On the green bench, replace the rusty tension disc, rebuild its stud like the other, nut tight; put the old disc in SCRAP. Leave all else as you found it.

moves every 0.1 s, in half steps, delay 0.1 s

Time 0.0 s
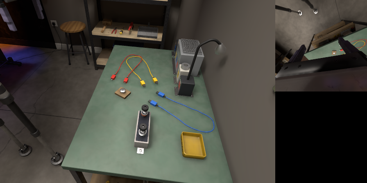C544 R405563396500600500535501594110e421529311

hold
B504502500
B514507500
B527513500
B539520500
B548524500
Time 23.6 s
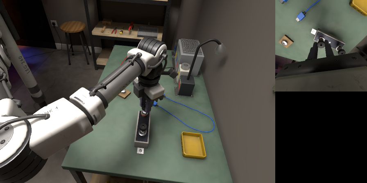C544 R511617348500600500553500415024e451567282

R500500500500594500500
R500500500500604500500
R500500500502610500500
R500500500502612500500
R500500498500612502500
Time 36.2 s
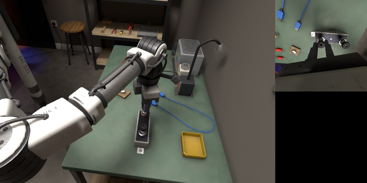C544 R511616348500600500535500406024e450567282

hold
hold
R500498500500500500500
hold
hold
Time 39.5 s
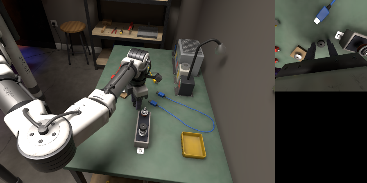C544 R503636370500600500541500409038e459577291

R506432483e495462491
R512420468e488456484
R519424447e478460475
R526440428
R529468421
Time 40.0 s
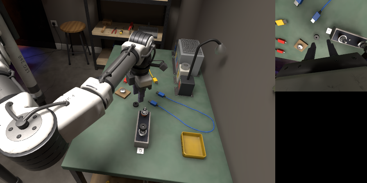C544 R506617361500600500541500409038e455567286

R528494427
R519518449e479508481
R509536477e488510490
R503540495
R500534502
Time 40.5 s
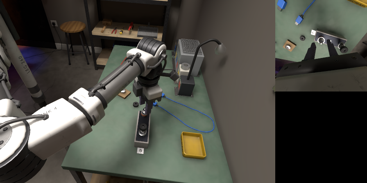C544 R511619348500600500541500409038e450569282

R500522502
R500512500
hold
hold
hold
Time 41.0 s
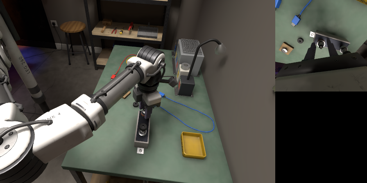C544 R511623348500600500541500409038e450570282

hold
hold
hold
R500500500500500500481
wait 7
R500492500500500500490
R500480500
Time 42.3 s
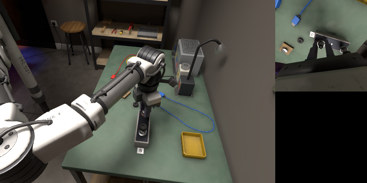C544 R511623348500600500541500409025e450570282

R500468500
R498460500
R486462500
R462472501
R439498501e468496474
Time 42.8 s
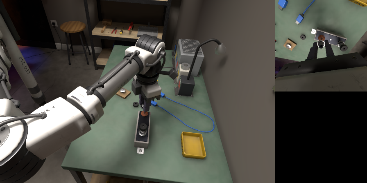C544 R509614348500600500541500409025e450567282

R423528501e461510469
R428558502
R444580502
R466582503
R484572500e487534496
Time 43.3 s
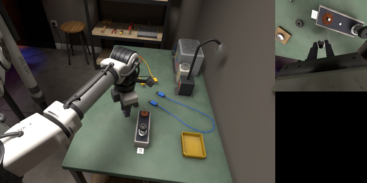C544 R491629349500600500541500409025e440575275

R494554501e494522499
R498538500e498516502
R500524500
R502514500
R500508500
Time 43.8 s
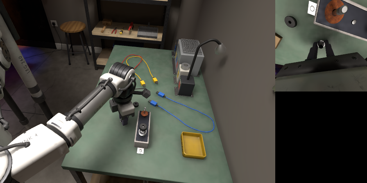C544 R490638349500600500541500409025e439579275

hold
hold
R500500500
hold
hold
hold
R500500500500500500513
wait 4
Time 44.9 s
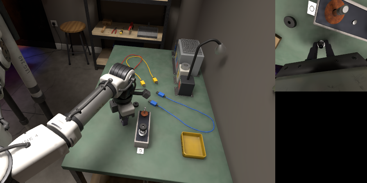C544 R491639349500600500541500409036e439579275

hold
R500496500
R500486500
R498476500
R498466500
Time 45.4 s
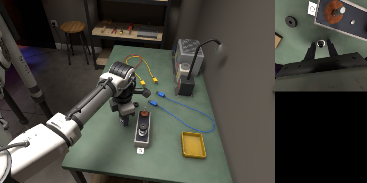C544 R490636349500600500541500409038e439578275

R500458498
R504450499
R512444500
R526434500
R544432498e526458514
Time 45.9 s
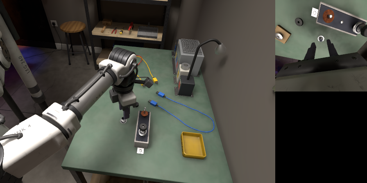C544 R492624349500600500541500409038e440573275

R564444499e536464523
R573466500e539476529
R568494498
R550520499
R526540498
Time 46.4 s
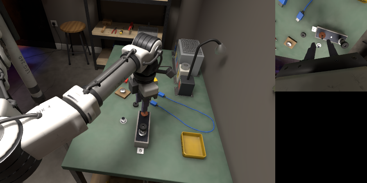C544 R509615348500600500541500409038e449566281

R508548499
R500542500
R500530500
R500516500
hold
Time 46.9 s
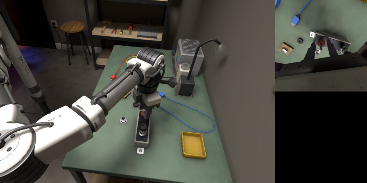C544 R511625348500600500541500409038e450572282

hold
R500500500
hold
hold
hold
R500500500500500500481
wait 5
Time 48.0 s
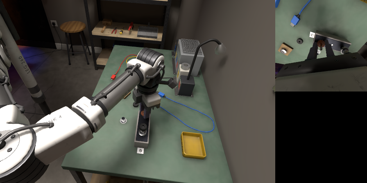C544 R511625348500600500541500409025e450572282

R500494500
R500482500500500500490e502484502
R498468500e500474498
R498456500
R507452495500502500500
R528456484500510500500
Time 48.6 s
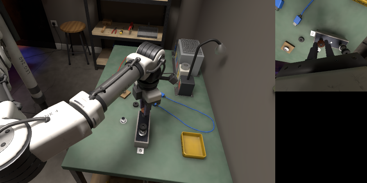C544 R511619348500600500541500409024e450568282

R552472470500518500500
R575484457500524500500
R588494451500528500500e525490523
R592504448500530500500e528490528
R591514446500530498500e533496532
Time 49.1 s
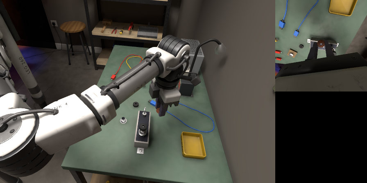C544 R526612339499600500524501403024e455565286

R591524446500530498500e533508536
R588530449500530498500e541508543
R579548456498530498500e535520543
R564554465498528498500e530522540
R539556478500524500500e522524529
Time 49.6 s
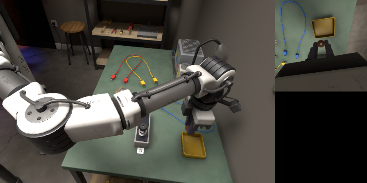C544 R549618326500600500497500400024e464566296

R519542491500516498500
R506524497500508498500
hold
hold
hold
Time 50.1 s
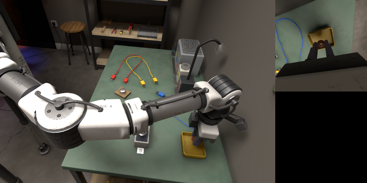C544 R554627323500600500484500401024e467570300

hold
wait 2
R502520498
R504538497
R504546499
R504538499
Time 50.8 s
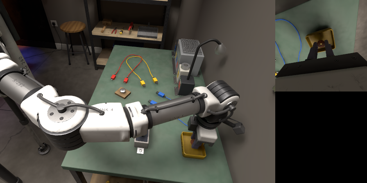C544 R555634322500600500484500401024e467574301

R500524500
hold
R500500500
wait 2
R500504500
R500506500
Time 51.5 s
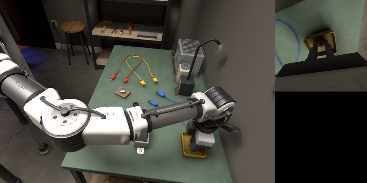C544 R555637322500600500484500401024e467575301

R500508500
R500508500
R500500500
hold
hold
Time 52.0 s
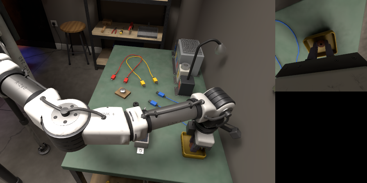C544 R555638322500600500484500401024e467576301

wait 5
R500498500
hold
hold
hold
R500500500500500500514
hold
hold
hold
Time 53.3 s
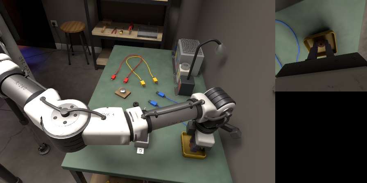C544 R555637322500600500484500401027e467576301

hold
hold
R500496500
R500486502
R500474502
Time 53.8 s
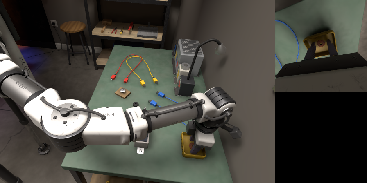C544 R555637322500600500484500401038e467576301

R500466500
R495460505498498500500
R484452514498494500500
R466450531500490500500
R447452550500486500500e477478469
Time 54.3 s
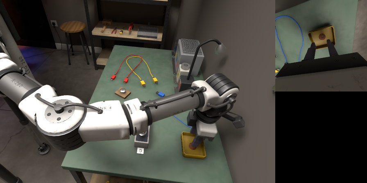C544 R552626325500600500487500401038e466572300

R433462564500484502500e475480467
R427472569500482502500e478488473
R423482572500482502500e483496478
R424484574500484500500e488498484
R424490574500484500500e490500489
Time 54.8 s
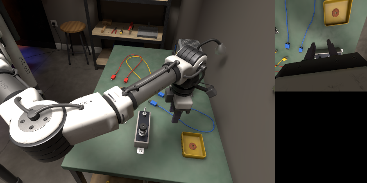C544 R532617345501600499504499400038e460568291

R424496574500482502500e495502495
R424498574500482502500e500502500
R424500574500484502500e505504503
R424504574500484502500e507504509
R424508574502484502500e510506511
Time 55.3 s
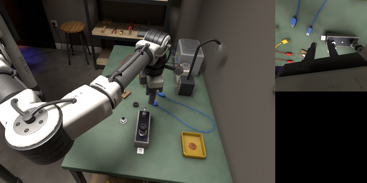C544 R512617364500600499519499402038e460568292

R426512573502482502500
R426514573500482500500
R427522571500484500500
R431530567500484502500e522514529
R445534552500484502500e520510529
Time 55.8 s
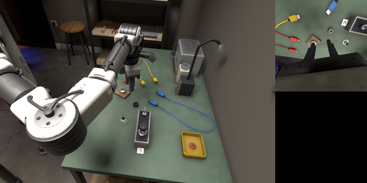C544 R492622384500600500534500406038e465571298

R466536533500486500500
R484528516500492500500
R495514505
hold
R500500500
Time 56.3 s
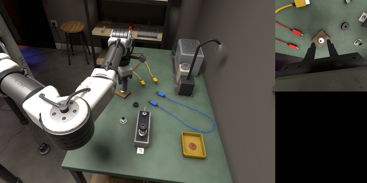C544 R487628388500600500541500409038e467573301

hold
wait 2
R500512500
R500526502
R500530502
R500524502
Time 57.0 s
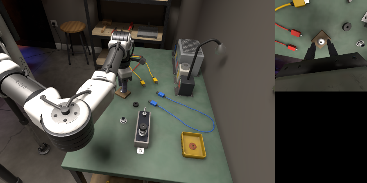C544 R487631389500600500541500409038e467575301

R500514500
R500506500
R500502500
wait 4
R500500500500500500481
hold
hold
hold
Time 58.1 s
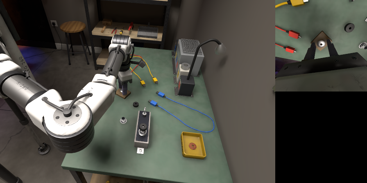C544 R487634389500600500541500409038e467577301

hold
hold
hold
hold
R500494500
R500482500500500500490
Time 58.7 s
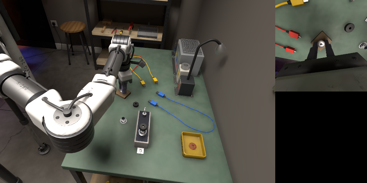C544 R487633389500600500541500409025e467577301

R501466496
R506450489
R516440471
R529438449e477466465
R540446429e467468454
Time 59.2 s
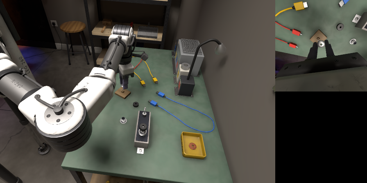C544 R490622384500600500541500409025e466572299

R547458420e463478453
R550472416e463492457
R554480413e464494461
R552492414500500500500e467498464
R550500414e467500470
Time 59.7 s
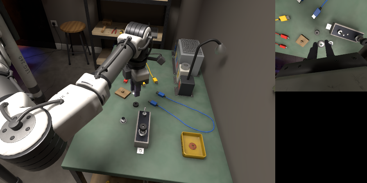C544 R503613362500600500541500409025e457568288

R542506427e474504475
R529512449e486502486
R518514471e491504493
hold
hold
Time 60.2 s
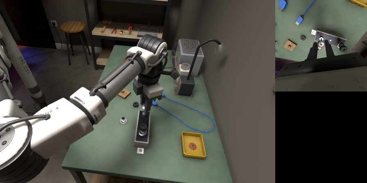C544 R511615348500600500541500409025e451568283

hold
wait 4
R500502500
R500504500
R500506500
R500508500
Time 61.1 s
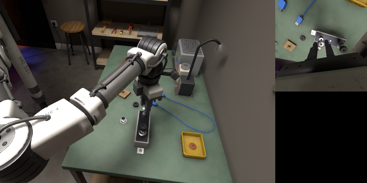C544 R511616348500600500541500409025e451569282

R500510500
R500512500
R500512500
R500512500
R500512500
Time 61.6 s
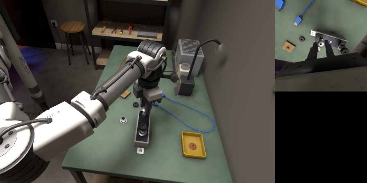C544 R511619348500600500541500409025e451570282

R500512500
R500512500
R500512500
R500510500
R500510500
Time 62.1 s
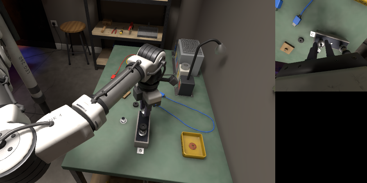C544 R511622348500600500541500409025e451572282

R500512500
R500512500
R500512500
R500508500
hold
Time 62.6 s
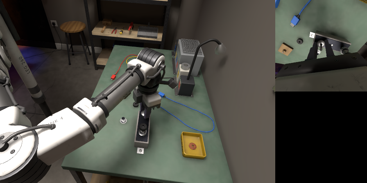C544 R511625348500600500541500409025e450574282

hold
R500502500500500500513
hold
hold
hold
R500496500
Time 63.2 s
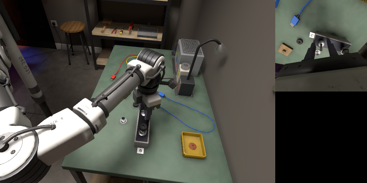C544 R511625348500600500541500409038e450574282

R500482500
R500466500
R500454500e502470500
R492452499
R472462500
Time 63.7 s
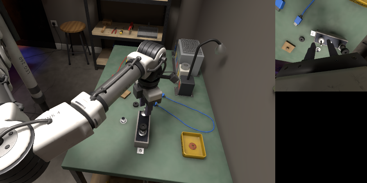C544 R511618348500600500541500409038e451571282

R448482502
R428512502
R421538501e459522472
R436564501e462530475
R456574502
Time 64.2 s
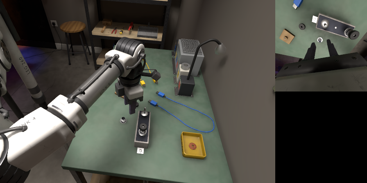C544 R495619349500600500541500409038e444571277

R478562501
R492542501
R498522500
hold
hold
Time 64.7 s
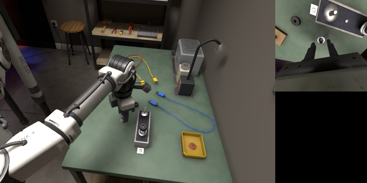C544 R490631349500600500541500409038e440578275

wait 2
R500514500
R502528500
R502534500
R500530500
R500518500
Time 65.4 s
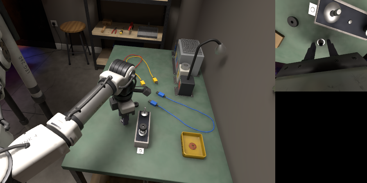C544 R491637349500600500541500409038e439581275

hold
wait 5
R500500500500500500481
hold
hold
hold
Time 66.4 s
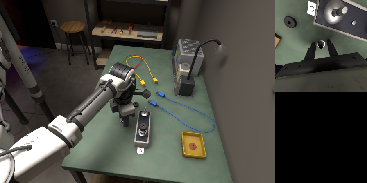C544 R491638349500600500541500409038e439582275

hold
hold
R500494500
R498484500
R500464500500500500490
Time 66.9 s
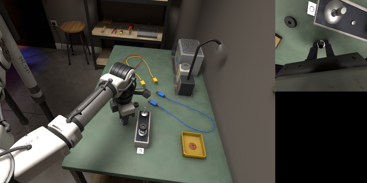C544 R491637349500600500541500409025e439581275

R504442499e506466497
R516422500e517454506
R532410499e524452511
R555416500e535454521
R577436499e545460530
